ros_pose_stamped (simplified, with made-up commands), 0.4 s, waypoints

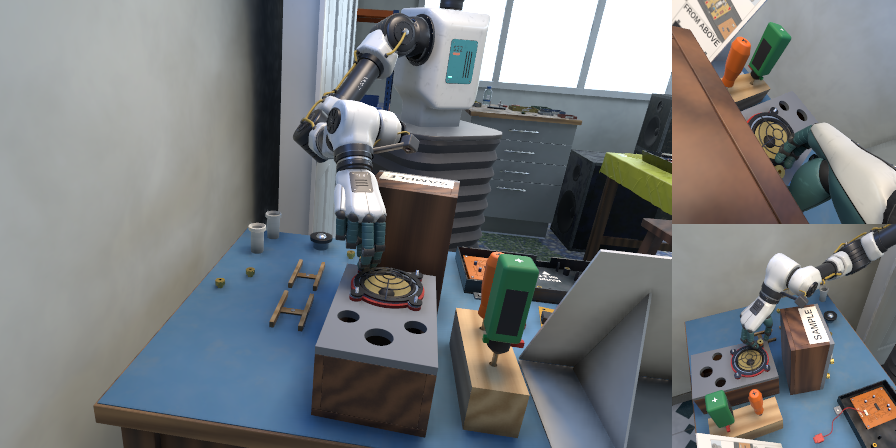R 506 -492 140, 0 0 -100, 97 -24 0, 26, tips 16 25 125, 24 65 125, 6 66 125, -10 40 65, -22 39 59. Base. Camera 1092 -833 456, -84 41 -36, 41 91 7
pose: {position: {x: 0.5064, y: -0.4916, z: 0.1402}, orientation: {x: 0.789, y: 0.615, z: 0.000, w: 0.001}}
gripper: {position: 0.0257}
thumb: {thumb_x: 0.0158, thumb_y: 0.0250, thumb_z: 0.1247}
index: {index_x: 0.0238, index_y: 0.0652, index_z: 0.1251}
middle: {middle_x: 0.0062, middle_y: 0.0661, middle_z: 0.1250}
ring: {ring_x: -0.0101, ring_y: 0.0403, ring_z: 0.0654}
little: {little_x: -0.0217, little_y: 0.0392, little_z: 0.0588}
base: {forward: 0.0000, left: 0.0000, turn_left: 0.000}

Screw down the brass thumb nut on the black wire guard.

pose: {position: {x: 0.5064, y: -0.4922, z: 0.1399}, orientation: {x: 0.764, y: 0.646, z: 0.000, w: 0.000}}
gripper: {position: 0.0247}
thumb: {thumb_x: 0.0149, thumb_y: 0.0283, thumb_z: 0.1244}
index: {index_x: 0.0238, index_y: 0.0674, index_z: 0.1252}
middle: {middle_x: 0.0062, middle_y: 0.0667, middle_z: 0.1253}
ring: {ring_x: -0.0102, ring_y: 0.0404, ring_z: 0.0654}
little: {little_x: -0.0215, little_y: 0.0391, little_z: 0.0589}
